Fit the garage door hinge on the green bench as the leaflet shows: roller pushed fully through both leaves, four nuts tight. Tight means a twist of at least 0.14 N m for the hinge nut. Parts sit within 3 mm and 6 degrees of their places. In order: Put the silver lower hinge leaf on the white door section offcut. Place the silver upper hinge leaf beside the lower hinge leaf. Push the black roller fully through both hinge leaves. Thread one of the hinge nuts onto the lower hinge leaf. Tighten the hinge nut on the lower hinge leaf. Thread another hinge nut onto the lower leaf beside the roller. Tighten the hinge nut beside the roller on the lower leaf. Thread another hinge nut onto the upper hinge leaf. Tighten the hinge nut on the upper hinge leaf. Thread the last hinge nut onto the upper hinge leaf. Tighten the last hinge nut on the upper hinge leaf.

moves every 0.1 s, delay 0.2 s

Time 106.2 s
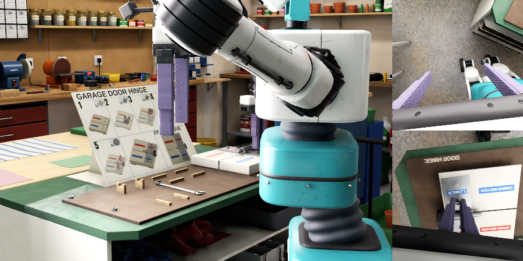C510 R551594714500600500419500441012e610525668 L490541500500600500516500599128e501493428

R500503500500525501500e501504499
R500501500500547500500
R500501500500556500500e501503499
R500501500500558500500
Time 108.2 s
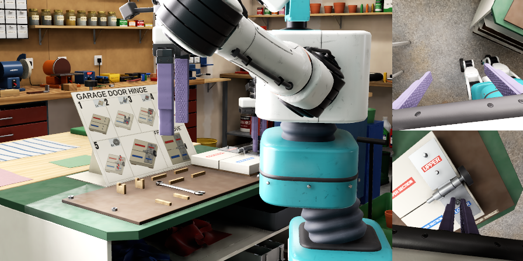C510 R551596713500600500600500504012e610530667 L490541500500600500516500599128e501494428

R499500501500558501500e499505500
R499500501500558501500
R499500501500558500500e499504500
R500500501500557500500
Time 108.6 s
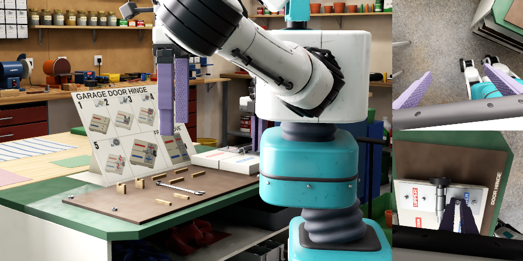C510 R551596713500600500565500424012e610531667 L490541500500600500516500599128e501494428

R500500501500552501500e500505499
R500500501500542501500
R500500500500524500500
R500500500500508500500
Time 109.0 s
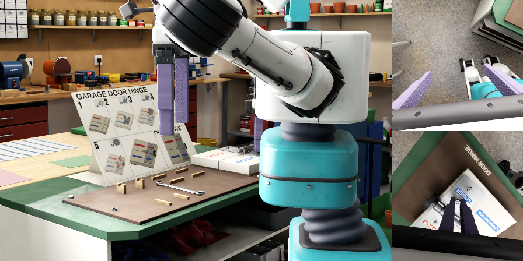C510 R551596714500600500486500401012e609533667 L490541500500600500516500599128e501494428

hold
hold
R500500500500500500510
R500500500500500500507
hold
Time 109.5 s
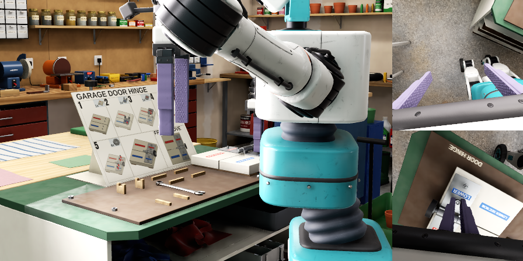C510 R551596714500600500465500406012e610533667 L490541500500600500516500599128e501494428

hold
R500500500500487500500
R500499500500463500500e500499500
R500499500500447500500
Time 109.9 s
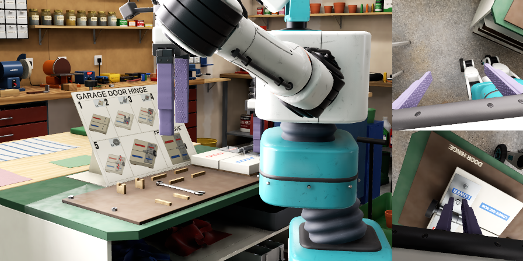C510 R551596714500600500468500405019e610533667 L490541500500600500516500599128e501494428

R501500500501442500500e501497500
R500500500501441500500
R500500500500442500500e501496500
R500500500500442499500
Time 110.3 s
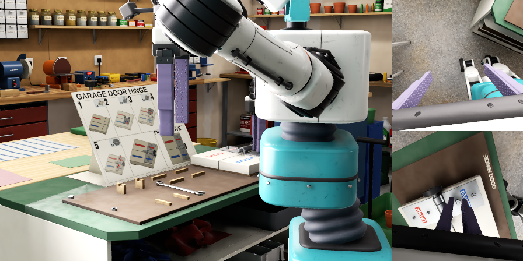C510 R551595714500600500545500411019e610532667 L490541500500600500516500599128e501494428

R500500500500441499500e499498501
R500500499500441500500
R500500500500442500500
R500500500500442500500e499498501
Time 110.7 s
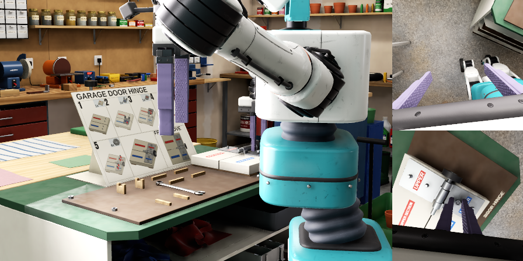C510 R551595714500600500598500479019e610530667 L490541500500600500516500599128e501494428

R500500500500442500500
R501500500500442500500e502498499
R500500500500441500500
R500500500501441500500e499498501
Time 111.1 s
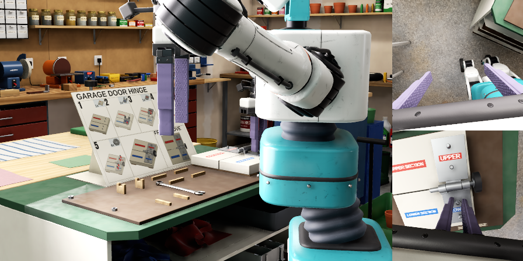C510 R551595713500600500570501571019e610528667 L490541500500600500516500599128e501494428

R500500500501442500500
R500500500500442500500e499498501
R500500500500441500500
R500500500501441500500e500500500
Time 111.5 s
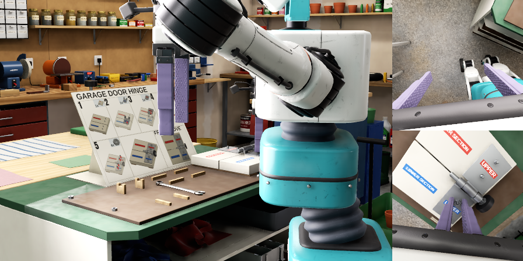C510 R551595714500600500499500600019e610527667 L490541500500600500516500599128e501493428

R500500500501442500500
R500500500500442500500
R500500500500441500500e499498501
R500500500501446500500
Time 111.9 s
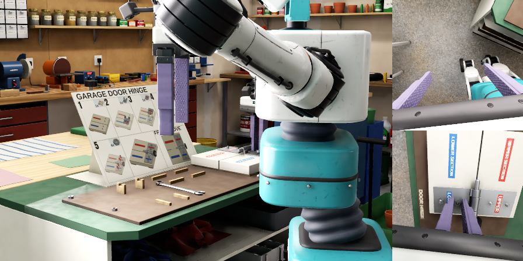C510 R551595714500600500421500562019e610527667 L490541500500600500516500599128e501494428

R500500500501454500500
R500500500500468500481e500500500
R500500500500486500500
R500500500500497500500
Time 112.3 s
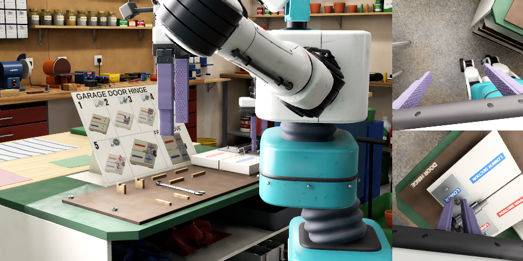C510 R551595713500600500400500490019e610525668 L490541500500600500516500599128e501494428

hold
hold
hold
hold
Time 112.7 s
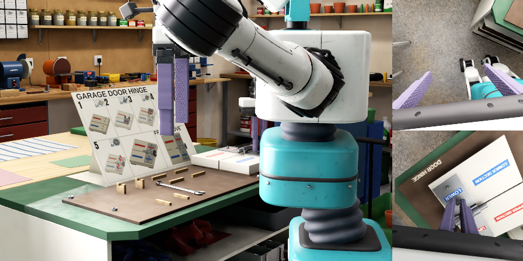C510 R551595713500600500401500484012e610526668 L490541500500600500516500599128e501494428

hold
R500500500500525500500
R500500500500550500500e501502499
R500500500500557500500
R500500500500558500500e498503501
R500500500500559500500
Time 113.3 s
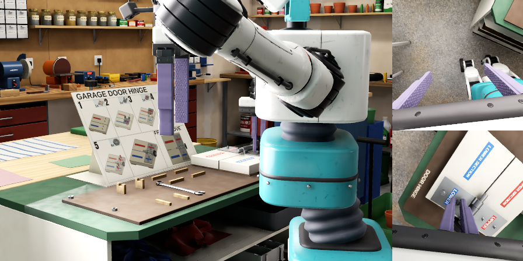C510 R551595713500600500409500542012e610526668 L490541500500600500516500599128e501494428

R500500500500559500500
R500500500500558500500e501504499
R500500500500558501500
R500500500500558501500
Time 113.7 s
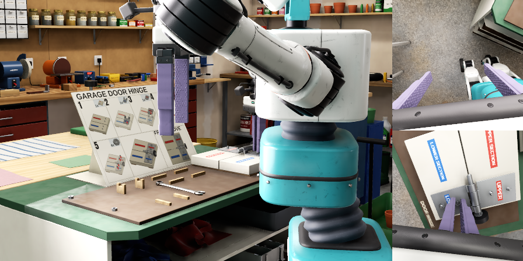C510 R551595713500600500476500597012e610527667 L490541500500600500516500599128e501494428

R500500500499559500500e498503501
R500500500499559500500
R500500500500558500500e499505500
R500500500500558500500
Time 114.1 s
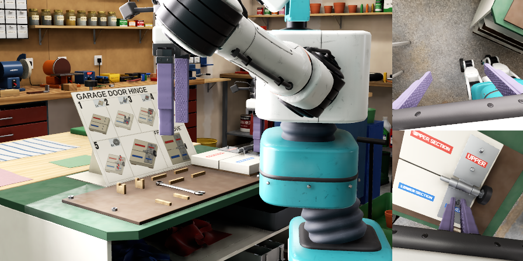C510 R551596714500600500552500585012e610528667 L490541500500600500516500599128e501494428

R500500500500559500500
R500500500500559500500e499504500
R500500500500558501500
R500500500500558501500
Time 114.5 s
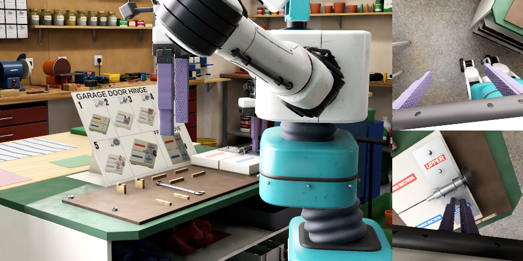C510 R551596714500600500599500513012e610529667 L490541500500600500516500599128e501494428

R499500500500558500500e499505500
R499500500500558500500
R499500500500559501500
R499500500500559501500e500505499
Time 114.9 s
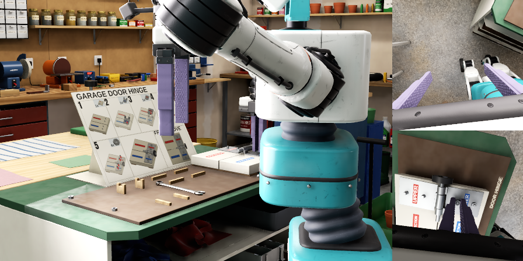C510 R551596714501600500572500431012e610531667 L490541500500600500516500599128e501494428

R500500500500557501500
R499500500500549501500
R499500500500537500510e499504500
R499500500500521500507
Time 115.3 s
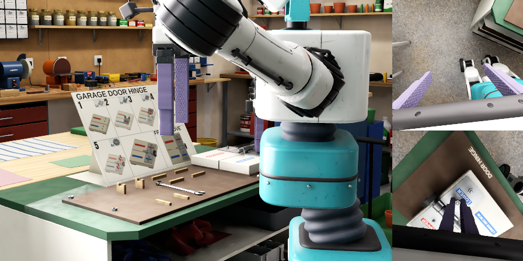C510 R551596713500600500486500401012e610532667 L490541500500600500516500599128e501494428

hold
hold
hold
hold
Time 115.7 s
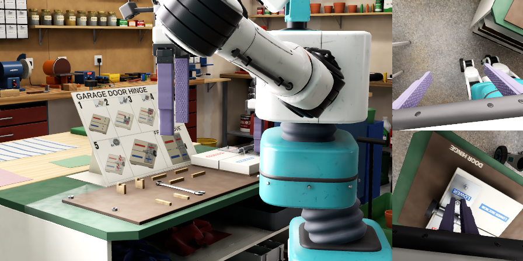C510 R551596713500600500467500406019e610533667 L490541500500600500516500599128e501494428

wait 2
R501500500500475500500
R501501500500450500500
R500500500500442500500e501496500
R500500500500442500500
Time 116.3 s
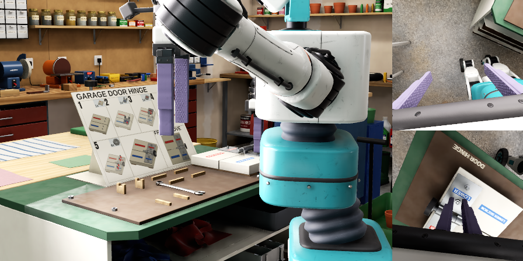C510 R551596713500600500483500402019e610533667 L490541500500600500516500599128e501494428

R500500500500442500500e500499500
R500500500500442500500
R500500500500442500500
R500500500501441500500e501497500
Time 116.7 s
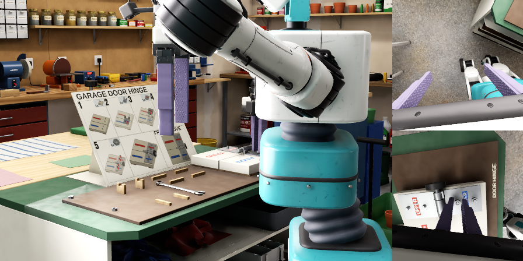C510 R551596713500600500566500424019e610531667 L490541500500600500516500599128e501494428

R500500500500441500500
R501500500500442500500e499498501
R500500500500442500500
R500500500501441500500e499498501
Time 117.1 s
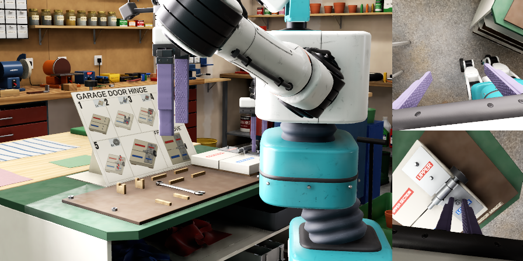C510 R551596713500600500600500504019e610529667 L490541500500600500516500599128e501494428

R500500500501441500500
R500500500500442499500e499498501
R500500500500442499500
R500500500500442500500
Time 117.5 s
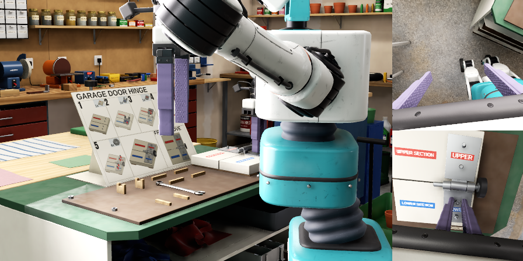C510 R551596713499600500559500581019e610528667 L490541500500600500516500599128e501494428

R500500500500442500500e500499500
R500500500500441500500
R500500500500441500500
R500500500500442500500e500499500
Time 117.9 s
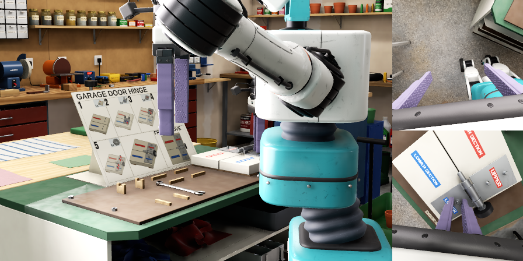C510 R551596713500600500474500597019e610527668 L490541500500600500516500599128e501493428

R500500500501442501500
R500500500500443501500
R500500500500449500500e499499501
R500500500501459500481
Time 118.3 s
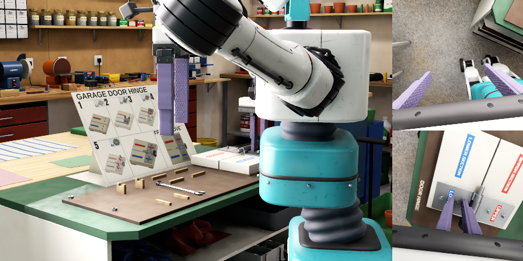C510 R551596713500600500408500540019e610526667 L490541500500600500516500599128e501493428

R500500500500477500500
R500500500500493500500
R500500500
hold
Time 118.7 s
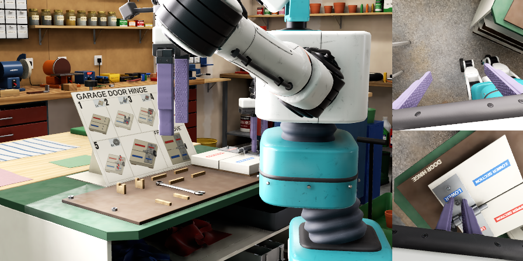C510 R551596713500600500402500481012e610525668 L490541500500600500516500599128e501494428

hold
R500500500500525500500
R500500500500550500500e501503499
R500500500500558500500
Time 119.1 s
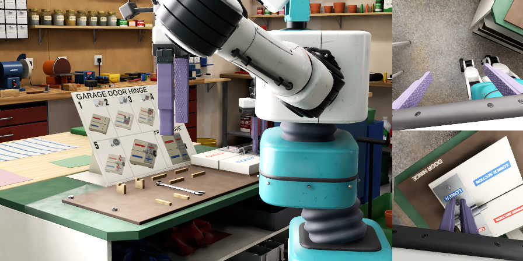C510 R551596713500600500400500496012e610525668 L490541500500600500516500599128e501494428

R500500500500558500500e498504501
R500500500500558500500
R500500500500559500500
R500500500500559500500e501503499
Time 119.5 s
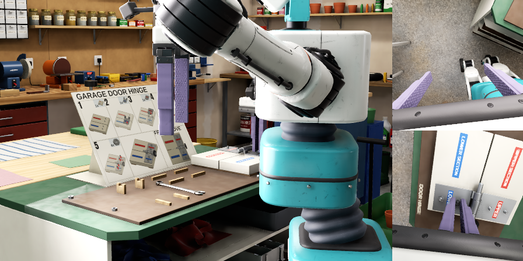C510 R551596713500600500426500567012e610526667 L490541500500600500516500599128e501494428

R500500500500558501500
R500500500500558501500e499505500
R500500500499558500500
R500500500499559500500
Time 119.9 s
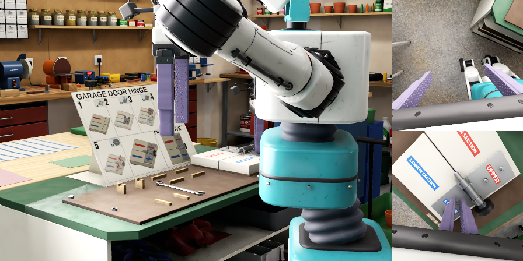C510 R551596714500600500506500600012e610527667 L490541500500600500516500599128e501494428

R500500500500559500500e501503499
R500500500500558500500
R500500500500558500500e499505500
R500500500500559500500
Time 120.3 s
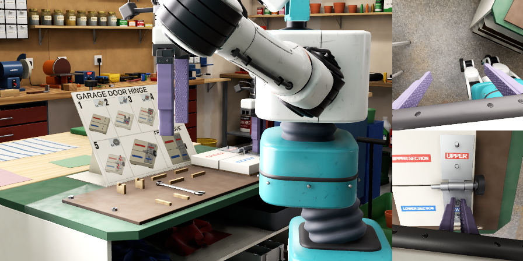C510 R551596714500600500582500557012e610528667 L490541500500600500516500599128e501494428

R500500500500559501500e502504498
R500500500500558501500
R500500500500558500500e500505499
R500500500500558500500
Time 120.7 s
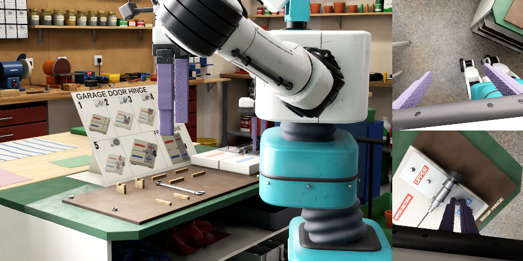C510 R551596714500600500596500471012e610530667 L490541500500600500516500599128e501494428

R500500500500559500500
R500500500500559501500e500505499
R500500500500557501500
R500500500500550500500e500505499
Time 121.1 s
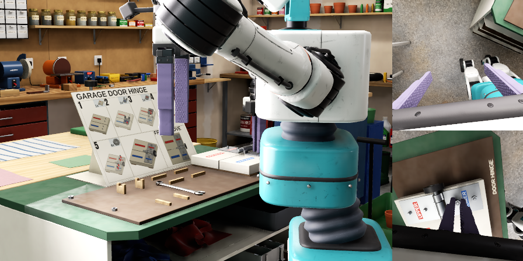C510 R551596714500600500537500407012e610531667 L490541500500600500516500599128e501493428

R500500500500540500510
R500500500500523500507
R500500500500508500500
hold
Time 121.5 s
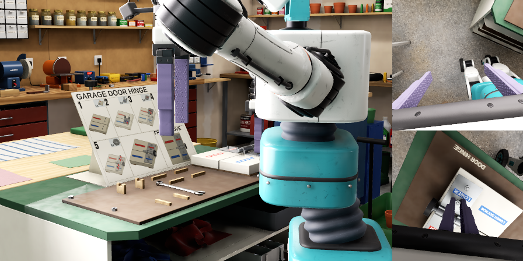C510 R551596713500600500468500405012e610533667 L490541500500600500516500599128e501494428

hold
hold
hold
hold
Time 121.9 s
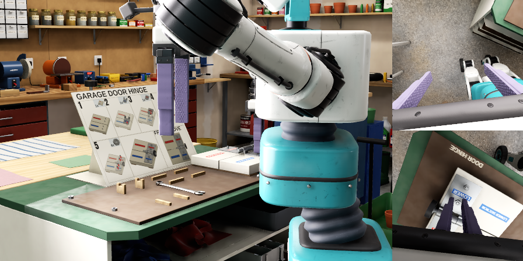C510 R551596713500600500467500406019e610533667 L490541500500600500516500599128e501494428

R500500500500475500500
R499500500500450500500e501497500
R499500500500442500500
R500500500500442500500e500499500
R501500500500442500500
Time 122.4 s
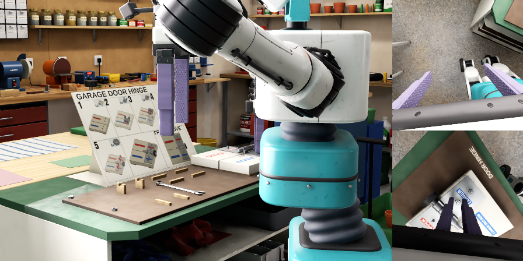C510 R551596714500600500515500401019e610532667 L490541500500600500516500599128e501494428

R500500500500442500500
R500500500500441500500e501497500
R500500500500441500500
R500500500500442500500e499498501
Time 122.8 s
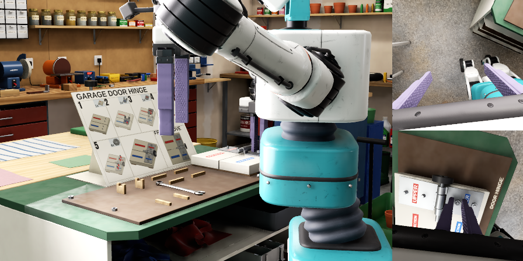C510 R551596714500600500592500460019e610530667 L490541500500600500516500599128e501494428

R500500500500442500500
R500500500501442500500e502497499
R500500500501441500500
R500500500500441499500e499498501
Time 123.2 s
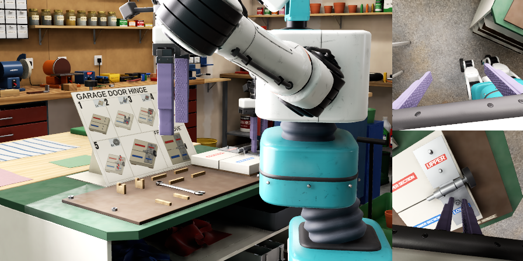C510 R551596714499600500589501546019e610529667 L490541500500600500516500599128e501494428

R500500500500442499500
R500500500500442500500e500499500
R500500500500441500500
R500500500501442500500
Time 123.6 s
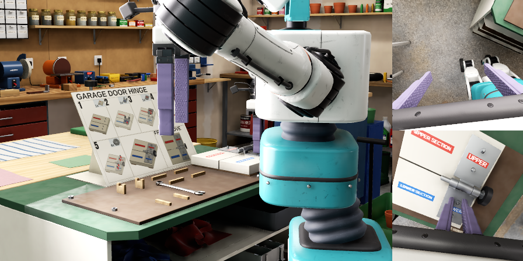C510 R551596714500600500530500596019e610528668 L490541500500600500516500599128e501494428

R500500500501442500500e502498499
R500500500500441500500
R500500500500441500500e500500500
R500500500500442500500
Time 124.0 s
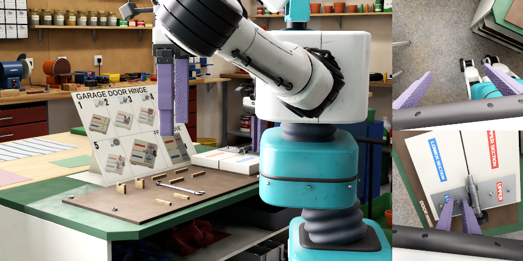C510 R551596713500600500444500583019e610527667 L490541500500600500516500599128e501494428

R500500500500443500500
R500500500500450500500e500499500
R500500500500460500481
R500500500500477500500
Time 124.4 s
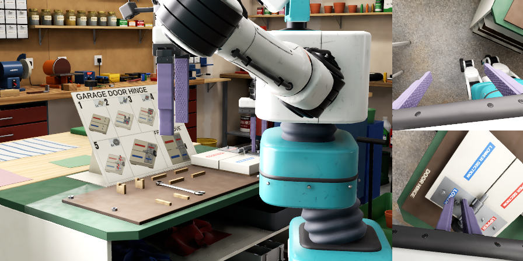C510 R551596713500600500400500510019e610525668 L490541500500600500516500599128e501494428

R500500500500492500500
hold
hold
hold
